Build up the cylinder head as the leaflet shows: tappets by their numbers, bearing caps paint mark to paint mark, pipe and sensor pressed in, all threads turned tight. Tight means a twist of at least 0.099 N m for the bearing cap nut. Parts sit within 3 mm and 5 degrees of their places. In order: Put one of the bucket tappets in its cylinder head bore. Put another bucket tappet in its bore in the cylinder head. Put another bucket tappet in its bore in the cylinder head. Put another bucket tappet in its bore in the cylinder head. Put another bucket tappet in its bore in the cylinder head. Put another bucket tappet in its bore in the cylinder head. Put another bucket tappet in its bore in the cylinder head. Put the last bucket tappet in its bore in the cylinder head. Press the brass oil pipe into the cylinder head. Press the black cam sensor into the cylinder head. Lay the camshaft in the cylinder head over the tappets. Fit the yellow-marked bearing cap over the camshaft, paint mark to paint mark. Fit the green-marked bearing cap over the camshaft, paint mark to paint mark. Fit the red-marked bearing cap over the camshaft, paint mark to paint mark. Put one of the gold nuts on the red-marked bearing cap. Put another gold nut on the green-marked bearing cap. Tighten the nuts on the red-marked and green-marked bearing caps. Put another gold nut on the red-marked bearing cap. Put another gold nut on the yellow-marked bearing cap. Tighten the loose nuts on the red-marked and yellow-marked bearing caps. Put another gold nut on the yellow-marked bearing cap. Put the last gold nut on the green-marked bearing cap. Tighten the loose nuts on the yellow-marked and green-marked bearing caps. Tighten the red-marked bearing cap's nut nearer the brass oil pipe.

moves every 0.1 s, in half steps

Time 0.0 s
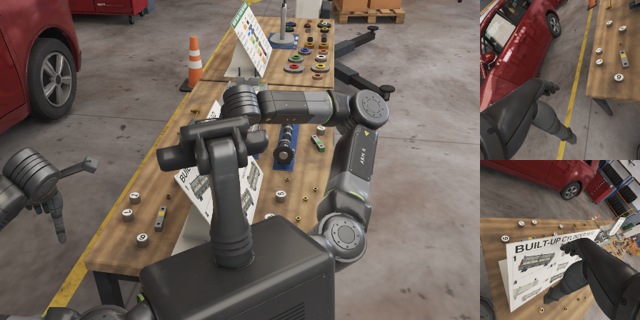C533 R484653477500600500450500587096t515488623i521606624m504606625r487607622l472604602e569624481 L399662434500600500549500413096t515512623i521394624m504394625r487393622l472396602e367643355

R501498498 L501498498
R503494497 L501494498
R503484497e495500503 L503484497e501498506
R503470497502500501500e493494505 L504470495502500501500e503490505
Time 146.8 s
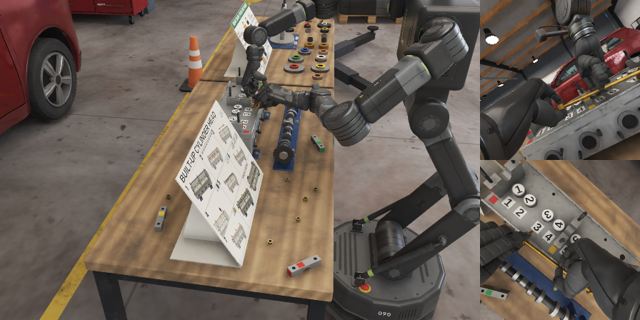C533 R518683634558579480419558494000t519536607i519553608m507545562r490543556l478542551e578609680 L515678609429565527563576485000t515463624i516441625m506456567r490460560l479460554e571647515

Rt500502499i501498499 Lt505466483m500500497r500499497l500499498
R503498500500498500500t500499500i500501500
Rt500499500i500501500 Lm500500497l500499498
R501498498500502500500t500498500i499502500
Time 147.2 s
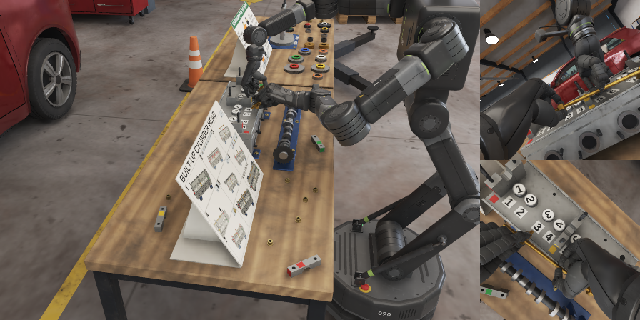C533 R518683634558579480419558493000t519535607i519554608m507545562r490543556l478542551e578609680 L515678609429565527563576485000t515464624i516441625m507456564r490459557l479459552e571647515

R495488503t500497500i499502500 Lm500499498r499499499l500499499
R487476507500500500500t500494500i499507500m500499502r500499501l500499501 L502496501
R480466509t499491501i499511500m500499505r500499502l500500503 L499494502499500492500
R480464512500500503500t499495501m500499506r500498506l500499503 L496492502498500480500
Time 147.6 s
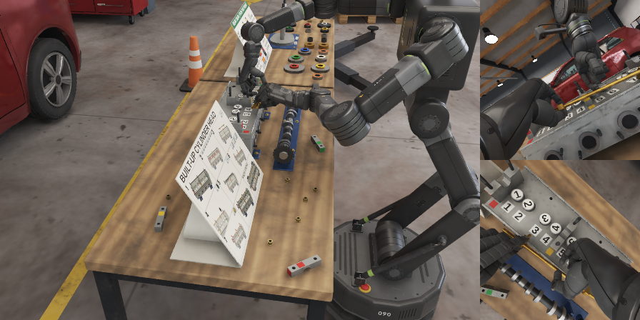C533 R515679635558579480419558494009t518529607i518562608m507544565r490542557l478541552e577608678 L514678609430566527565574485000t515464624i516441625m507455563r490458556l478458551e571647515

R487470523503502513500t499498499m499500506r500499504l501498506 L492490501497498475500
R495476532506504521500m499500506r501497504 L492490501496498473500e480470502
R502484535508506525500m500499505r500498503l500500503 L492490504495498471500
R507492536509506528500r500499503l500500502e526464554 L492490504494498469500e488482506
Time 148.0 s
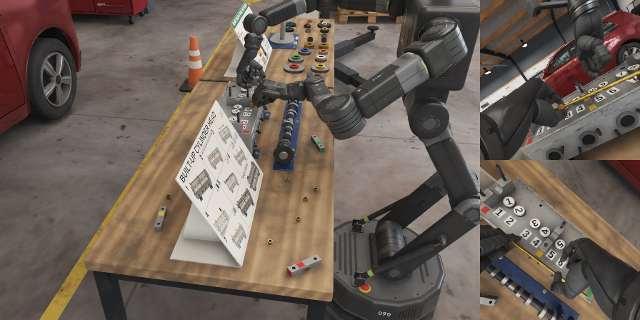C533 R513674641547587482412547499013t518527606i518567608m506544573r490539563l478539558e580603686 L513677609445580524579559484000t515463624i516441625m507455562r490458556l478458551e567641515

R511494534509506528500 L489490504495498468500e480468509
R509494533511508527500l501500501 L487490503494498467500e474456513
R509496533513508526500r500501501 L486490502494498467500e477460512
R509496533513508526500r500501501 L486492502495498465500e481466518
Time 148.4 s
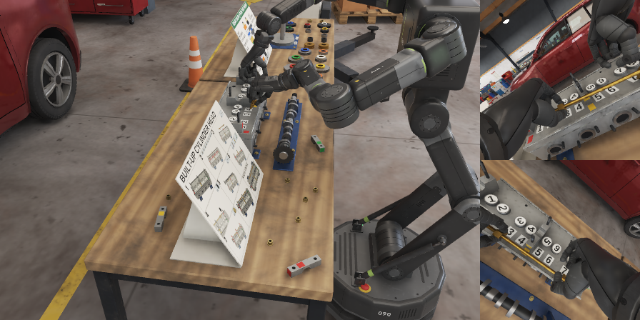C533 R513674648527595487404528506013t517527606i518567608m507543574r490539565l479539559e586595695 L510676610465592520591538483000t515463624i516441625m507455562r490458556l478458551e563634518

R511498532513508526500r500501501 L486494502495498468500
R509494530511508524500 L487492503494498469500
R510496529512508523500r500500501 L489496501494498469500
R507498526512508520500 L489496501495498471500
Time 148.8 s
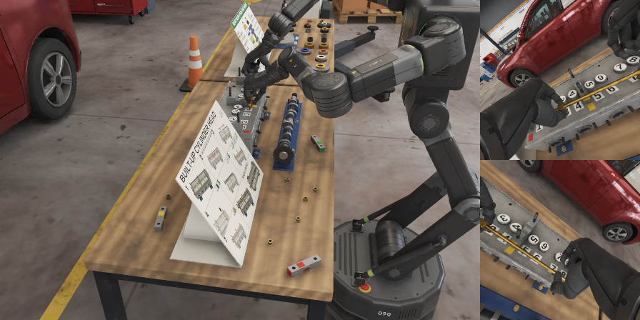C533 R514674655509599495401509514013t517527606i518567608m507543574r490540566l479540559e591591701 L508675610488598516598515484000t515463624i516441625m507455562r490458556l478458551e560629522

R506498518509506515500 L489496501497498475500
R506498512507504511500 L490496502496498479500
R503496505 L494496501497500487500
hold
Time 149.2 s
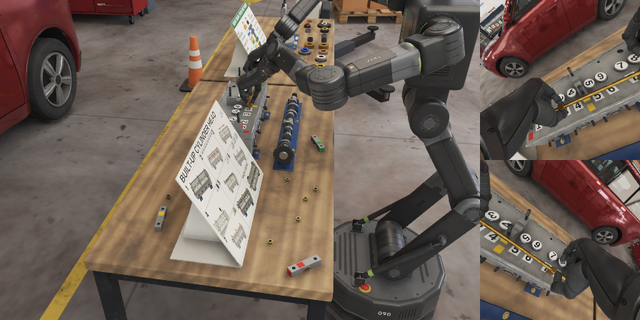C533 R515674659500600500401500517013t517527606i518567608m507543574r490540566l479539559e592591703 L506675611503599513599499484000t515463624i516441625m507455562r490458556l478458551e558626526

hold
hold
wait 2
L503498497
hold
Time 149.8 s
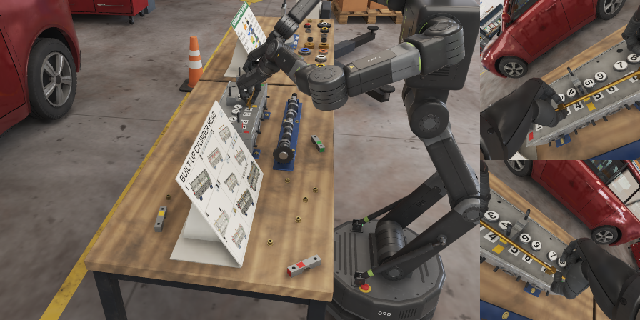C533 R515673659501600500402501517013t517527606i518567608m507543574r490540566l479539559e592591703 L506675611503599513599499484000t515463624i516441625m507455562r490458556l478458551e558626526

hold
hold
R502514501
R500528503500502500500
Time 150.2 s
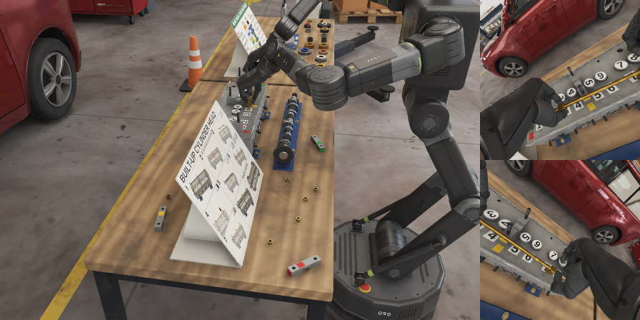C533 R515675659501600500401501517013t517527606i518567608m507543574r490540566l479539559e592591703 L506675611503599513599499484000t515463624i516441625m507455562r490458556l478458551e558626526

R500534503
R500532500 Lt506466483r500499500
R501528498502500501500
R503522497e492510491
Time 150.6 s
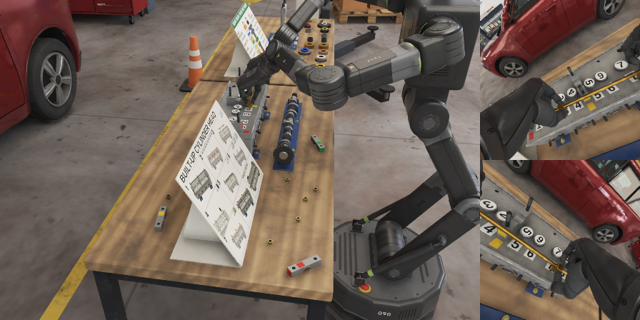C533 R514683659501600500402501518013t517527606i518567608m507543574r490540566l479539559e591596702 L506675611503599513599499484000t515463624i516441625m507455562r490457556l478458551e558626526

R503512500
R503502500
hold
hold
Rt500505500i500495500 L501498498500498500500t506464481i507535480
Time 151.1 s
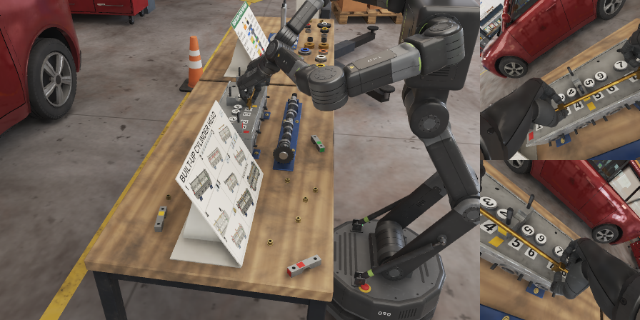C533 R514684659500600500402500518013t517527606i518566608m507543574r490540566l479539559e590597701 L506675611503599513599499484000t516463624i516441625m507455562r490457556l478458551e558626526

Lt506463480
Ri500495500
Rt500502500i501495500 Lt507463480
Ri501495500 Li508536479
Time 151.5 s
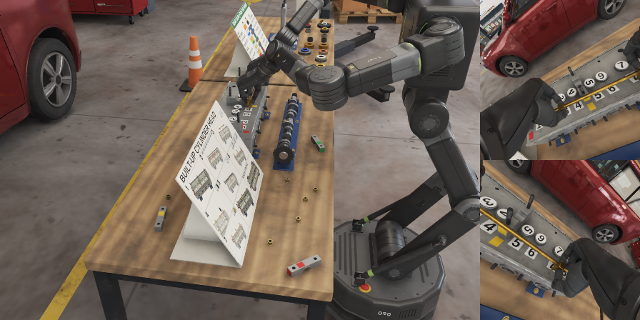C533 R514684659500600500402500518005t517532606i518560608m507543574r490540566l479539559e590597701 L506675611503599513599499485000t516463624i516441625m507455562r490457556l478458551e558626526

Rt500502500i501495500
Rt500499500i500499499
Rt501507496i501492495m500500499r500500498l500500499
Rt502515492i503486490m500500497r500500497l500500497
Rt502520488i504481487r500500497
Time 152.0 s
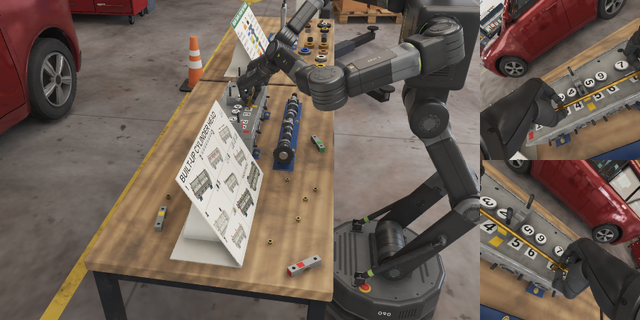C533 R514684659500600500402500518003t518533606i518558608m507543572r490540564l479540558e590597701 L506675611503599513599499485000t516463624i516441625m507455562r490457556l478458551e558626526

Rm500500497r500500497l501501497
R501494498t503521488i505480487m500500497r500500497 L503494497
R501474493i504479486m500500497r500500497l501501498 L502482494
R499450489m500500497r500500497l500500498 L499466489e496478492
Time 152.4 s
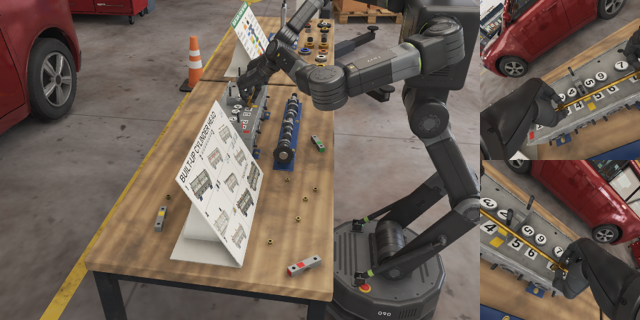C533 R514682659500600500402500518002t518534607i518558609m507543568r490540561l479541555e590596702 L506674610503599513599499485000t516463624i516441625m507455562r490457556l478458551e558626525

R496434486 L497454485
R488430483t502521487m500500497r500501497l500500498 L490452484
R467444486 L467462486
R446464490e475494464 L445474492
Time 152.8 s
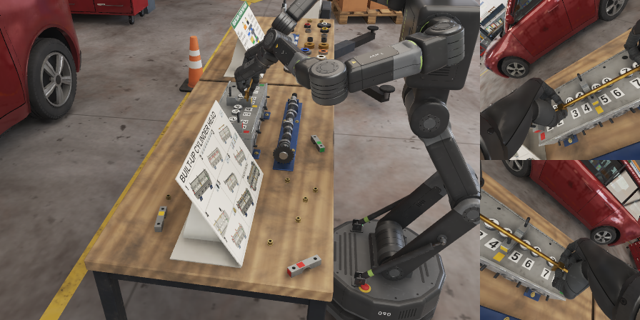C533 R511669656500600500402500518002t518534607i519558609m507543565r490541558l479541552e590589700 L503665607503599513599499485000t516463624i516441625m507455562r490457556l478458551e557620524

R431484493m500501498r500501499l500501499e470504455 L433488494
R426494497 L428494496
R427500498 L429500499
R433504497m500501499r499501499 L433504497
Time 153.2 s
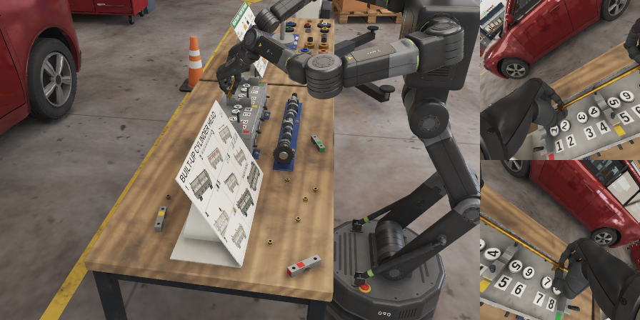C533 R495668655501600500402501518003t518534607i519558609m507544563r490541557l478542552e583593690 L487664606504599513599498485000t516463624i516441625m507455562r490457556l478458551e555619530

R450518498 L450520498
R468534498 L468534498
R486542499 L487544500
R498544499e491530482 L497544500e503516513
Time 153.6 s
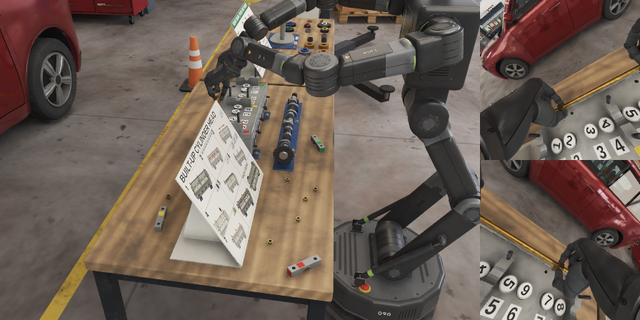C533 R486675655501600500402501518003t518534607i519558609m507545563r490542556l478542551e579601683 L479671606504599513599498485000t516463624i516441625m507455562r490457556l478458551e555621537

R503538500e493524487 L503538500
R504532498e496522489 L503532500
R503518500 L503520500
hold
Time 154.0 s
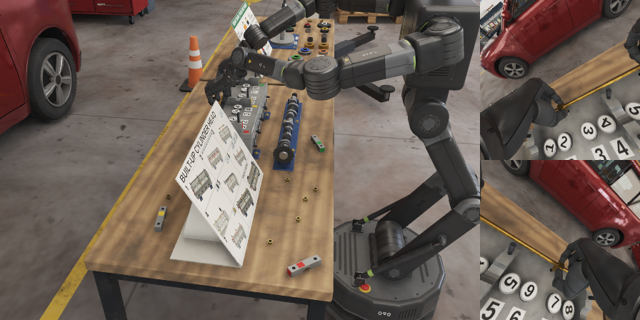C533 R486682655501600500402500518003t518534607i519558609m507545563r490542556l478542551e578604681 L479678606503599514599499485000t516463624i516441625m507455562r490457556l478458551e556624538

hold
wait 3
L503496500
L504496501
hold
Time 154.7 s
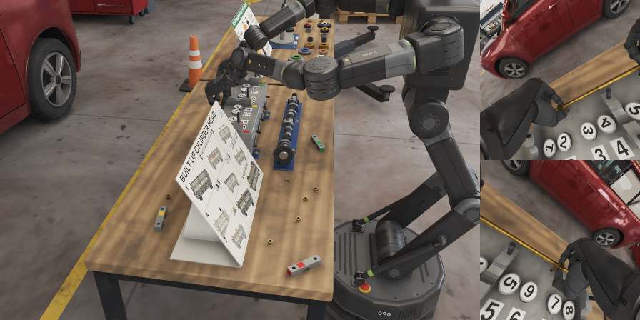C533 R486682655500600500402500518003t518534607i519558609m507545563r490542556l478542551e578605681 L479678606503599513599499485000t516463624i516441625m507455562r490457556l478458551e556624537

hold
hold
R504498498 L502498501500500503500
R504500498500500503500 L502500501
R504500498499500504500 L502502501500500503500
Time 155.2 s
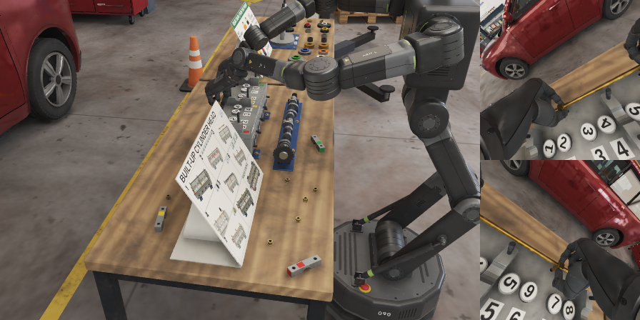C533 R486682655500600501402500518003t518534607i519558609m507545563r490542556l478542551e578605681 L479678606502599514599500485000t516463624i516441625m507455562r490457556l478458551e556624537

R503500500499500504500 L502502501501500506500
R503502500500500503500 L502502501
R504504498 L503504500
R504506498 L503506500
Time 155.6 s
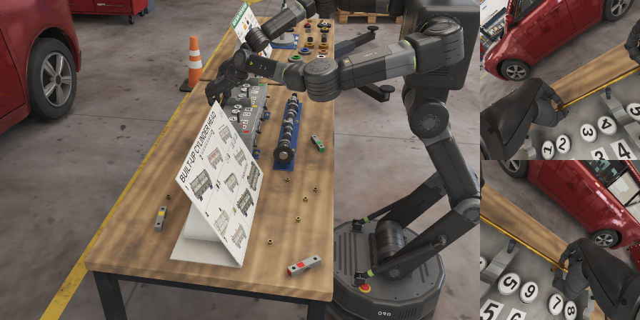C533 R486683655498600501402498518003t518534607i519558609m507545563r490542556l478542551e579605682 L479680606500599514599502485000t515463624i516441625m507455562r490457556l478458551e556625537

R504506498 L503508500
hold
R503498500
hold
hold
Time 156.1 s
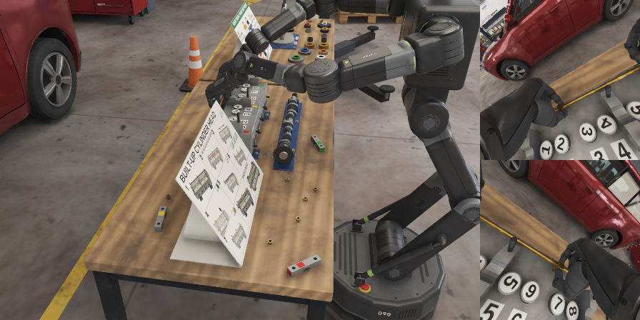C533 R486685655498600501402498518003t518534607i519558609m507545563r490542556l478542551e579606681 L479681606500599514599502485000t516463624i516441625m507455562r490457556l478458551e556626537

R504504498 L502502501
R503510500 L502510501
R503512500 L503512500
R501508498 L503510500
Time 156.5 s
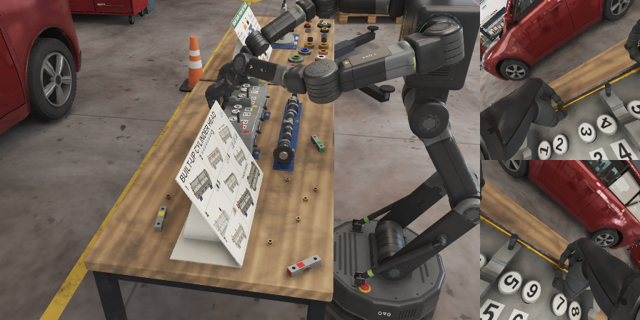C533 R486686655498600501402498518003t518534607i519558609m507545563r490542556l478542551e578607681 L479683606500599514599502485000t515463624i516441625m507455562r490457556l478458551e557627538

R504510498 L503508500
R504512498 L503512500
R504516498500500500500 L502516501
R504520498 L503518500
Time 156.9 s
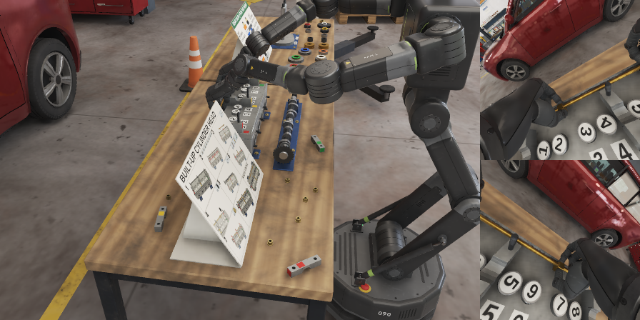C533 R486687655496600501402496519003t518534607i519558609m507545563r490542556l478542551e578608680 L479683606499599514599503485000t515463624i516441625m507455562r490457556l478458551e557627538

L503518500
hold
hold
R503512500 L502510501
R503504500 L502504501
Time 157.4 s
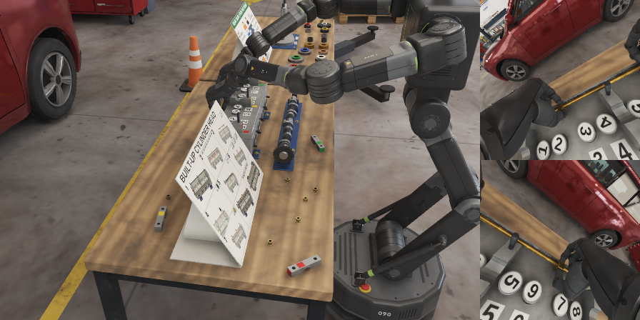C533 R486687655496600501402496519003t518533606i519558609m507545563r490542556l478542551e578608680 L479683606499599514599503485000t516463624i516441625m507455562r490457556l478458551e557627538

R504498498 L502498501
R504492498 L503494500
L503492500
hold
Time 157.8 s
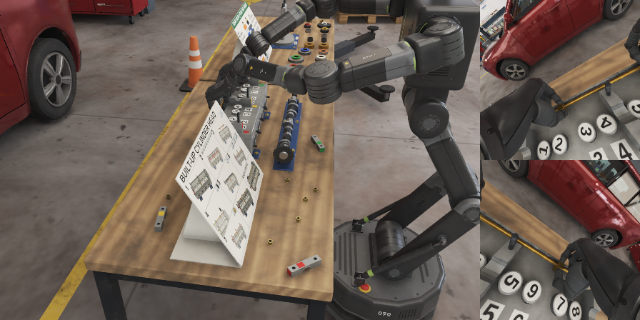C533 R486687655497600501402497518003t518534607i519558609m507545563r490542556l478542551e579608681 L479683606500599514599502485000t515464624i516442625m507455562r490457556l478458551e557627538

hold
R503494500t501511494i502488493 L503496500t503480493i503520492
R503496500500498500500t500499500i500499500 Lt500501500i500501500
Ri500501500 L503498500i500499500
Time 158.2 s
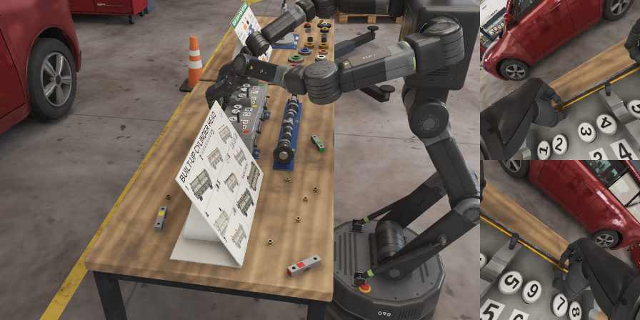C533 R486687655497600501402497518004t518533607i518558609m507545563r490542556l478542551e579607681 L479683607500599514599502485003t515465625i515440626m507455562r490457556l478458551e557627538

Rt500498500i500502500 Lt500501500i500499500
R503498500500502500500t500498499i500502499 L503498500t501501499i500499499
R503498500t500497499i500503499 Lt501502499i500498499
R503496500t499494500i499507499m500499504r500500503l500499502 L503496500t500507500i499493500m500501504r500501502l501502502
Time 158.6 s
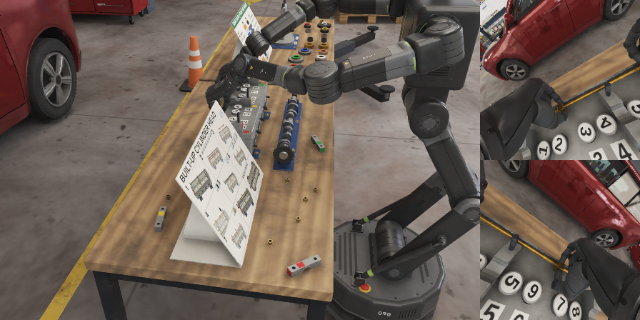C533 R486687655497600501402497518009t518530606i518561609m507545563r490542556l478542551e578607681 L479683607500599514599502485006t516467624i515438625m507455563r490457556l478458551e557627538

R503492500t500496500m500499506r500499504l501497503 L503492500r500502506l501502503
R503476500t500499500m500500506r500498507l501498505e500486500 L503476500t500504500i500497500m500501508r500500505l501502506
R504458501i500501500m500500506e502470504 L501458498t500501500i500501500m500500505r500501503
R503440500m500500505r500500504l500500502 L501440498m500499504r500500502l500501503
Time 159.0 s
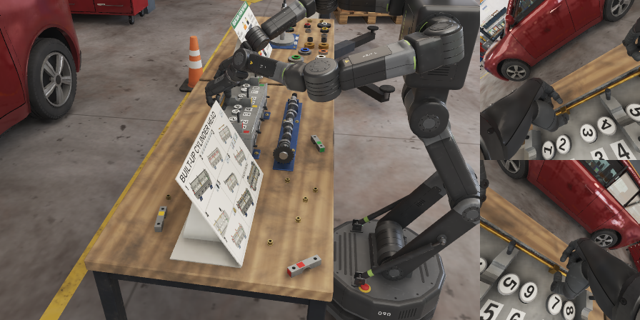C533 R486680655497600501402497518013t517527607i517567608m507544571r490540563l479539557e579604682 L478677607500599514599502485013t515473624i515433625m507456570r490459562l479461557e556625537

R504434498m499499504r500500502l500500502 L503432500m500500502r500500502l500500502
R504440498r500500502 L504438498m499500502r500500502l500500502
R503452500r500500502l500500502 L503452500m499500502r500500502
R503474500m500500501 L503476500m500500502r500500502
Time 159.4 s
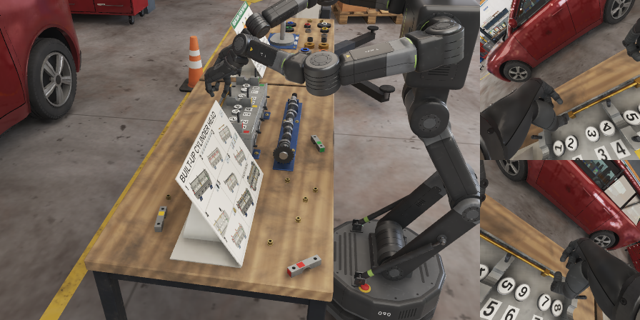C533 R487669655497600501402497518013t517527607i518567608m506543574r490540566l478539559e580597684 L479666607500599514599502485013t515473624i515434625m506456572r490459564l479461559e555620536

L503490500m500500502
Lr500501501
Lm500500501r500501501
hold
Rt500498504i499503505
Rt500488514i497515515
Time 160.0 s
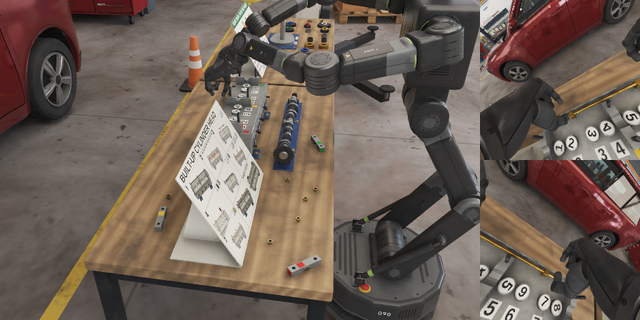C533 R487669655497600501402497518014t517527607i517568610m506543574r490540566l478539559e580597684 L479666607500599514599502485012t515473624i515434625m506456574r490460566l479461559e555619535

Rt501474517i497530516
Rt498468512i499533508
Rt498474503
Rt498487499i501508498
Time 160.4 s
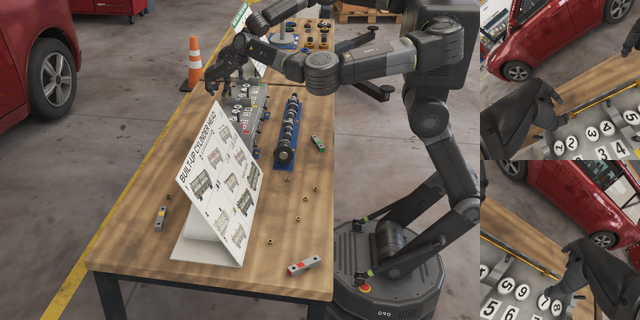C533 R486669655497600501402497518065t516494625i515604624m506543574r490540566l478539559e580597684 L479666606500599514599502485012t515473624i515434625m506456574r490460566l479461559e555619535

Rt499494498
hold
hold
hold
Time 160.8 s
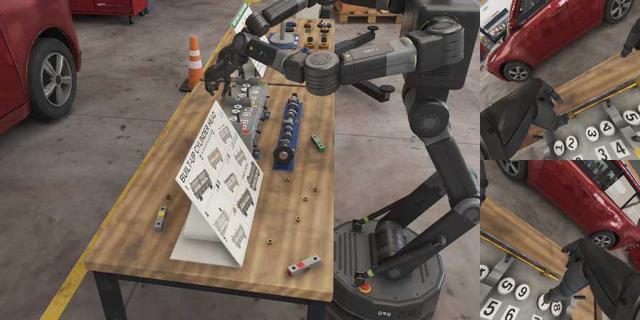C533 R486669655497600501402497518070t515488623i515602625m506543574r490540566l478539559e580597684 L479666607500599514599502485012t515473624i515434625m506456574r490460566l479461559e555619535

hold
R525492504500498500500t500512502i500494501 L524504496499502502500t500505500i500494500e500500484
R551488510500496500500t500517502i500489501e523472542 L548512492497504500500t500510500i500490500e505502463
R580496516500496500500t500516501i500490500e536468560 L574520485496506499500
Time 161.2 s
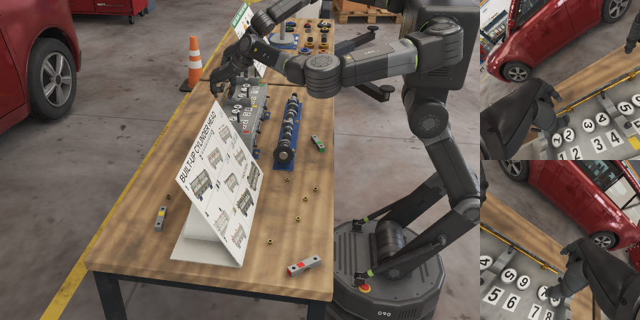C533 R493668657497600501401497517052t515501625i515593627m506543574r490540566l478539559e583594689 L485668605500599512598502483023t515479624i515427626m506456574r490460566l479461559e556619531

R600508519500494500500t500512500e544476569 L592524484494506501500
R610522522498494499500t500511500i500493499e550486571 L601530484494508501500
R610528522500494497500t500507500i500490500 L601532484493508499500
R609532524500494497500t500501500i499500500 L599534482493508499500
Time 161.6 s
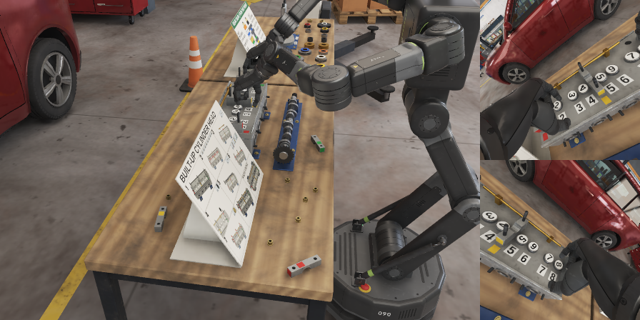C533 R516673661497600501401497512036t515513625i515583626m506543574r490540566l478539559e593590704 L506674602499600508597502477027t515483624i515424625m506456574r490460566l479461559e559623519

R607536527500494497500t500511499i500492500m500500499r500500499l501500499e563532571 L601534484494508498500
R603540534500492497500t499500500i500498500m500501500r501500500l501500500 L601534484494508498500
R598544541500492497500t499500500i500497500m501500500r501500500 L601536484493508499500
R592548546500490497500t500497500i500499500m500500501r500500501l500500501e576540556 L596538483493508499500
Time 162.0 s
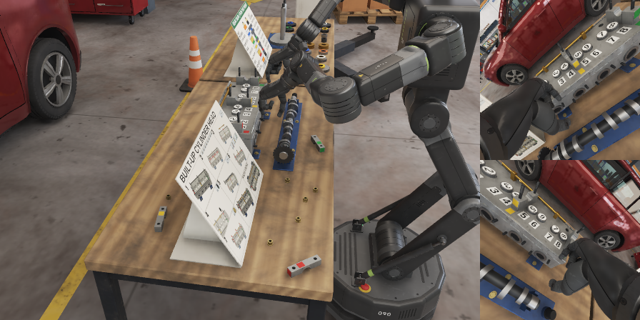C533 R537682669498600500400498507033t515515624i515581626m506544574r491540566l479539559e608597719 L527682598500600503596501472027t515483624i515424625m506456574r490460566l479461559e563628511

R584552552500490497500r499500500e584544552 L587538485494506501500e514520483
R575554560500490497500e584540545 L566536489496506499500
R563552561498490499500e582538535 L542528493496504499500
R548546552500492500500 L519516495
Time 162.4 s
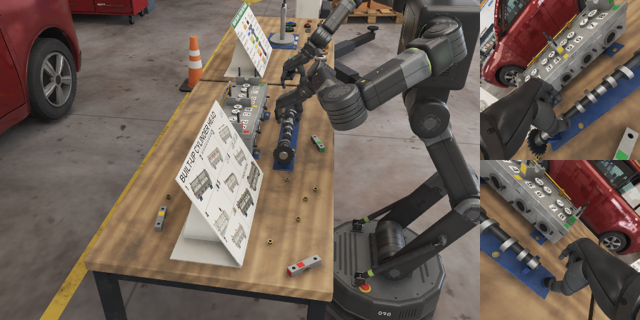C533 R552694682499600500400499499032t515515624i515579626m506544575r490540566l479539560e626606729 L540689596500600500595500468027t515483624i515424625m506456574r490460566l479461559e566632509

R531532538501494498500
R515514517
hold
hold
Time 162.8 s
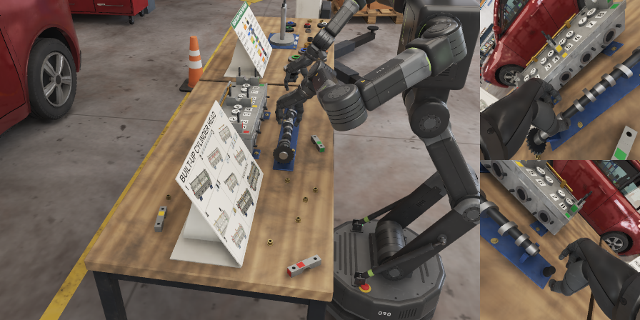C533 R555697685500600500400500497032t515515624i515579626m506544575r490540566l479539560e631607730 L540690596500600500595500468027t515483624i515424625m506456574r490460566l479461559e566632509

hold
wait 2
R500498497
L501500498
hold
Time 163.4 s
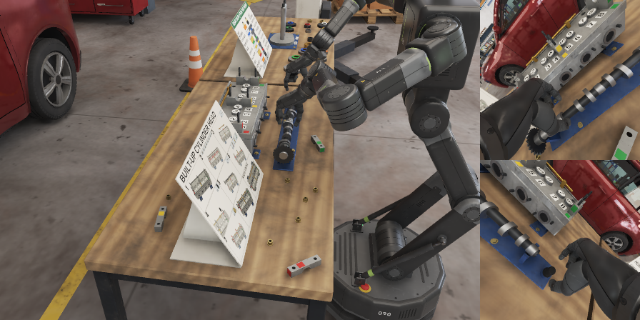C533 R555697685500600500400500497032t515515624i515579626m506544575r490540566l479539560e631607730 L540690596500600500595500468027t515483624i515424625m506456574r490460566l479461559e566632509

hold
hold
R500504497t500505500i500495500
R500512497
R500518497499500502500i500494500
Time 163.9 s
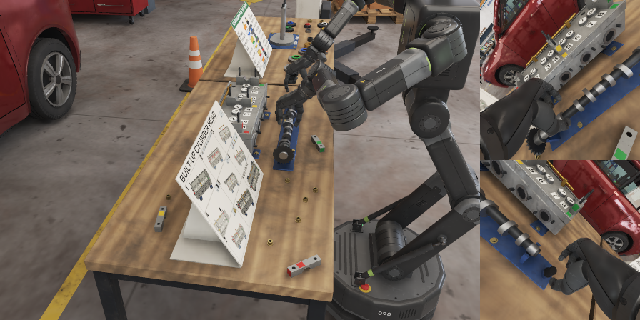C533 R555699685500600500400500497026t515519624i515575626m506543575r490540566l479539560e630608730 L540690596500600500595500468027t515483624i515424625m506456574r490460566l479461559e566632509

R501518498t500504500i500494499
R501518498i500494499
R501516498t500504500i500494500
R501512498t500504500
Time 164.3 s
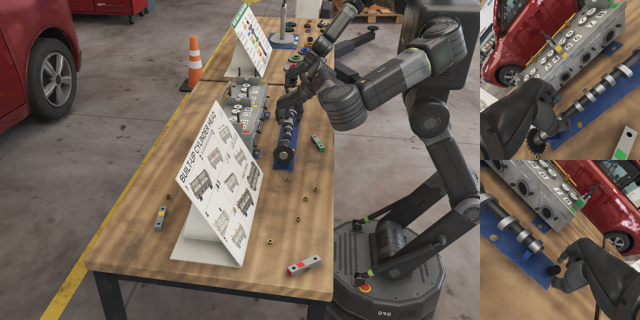C533 R555703685500600500400500497019t515522624i515568625m506543575r490540566l479539560e629611729 L540690596500600500595500468027t515483624i515424625m506456574r490460566l479461559e566632509

R500508500t500504500i500496500
R501504498t500504500i500495500
R501500498t500504500i500495500
Rt500504500i500495500
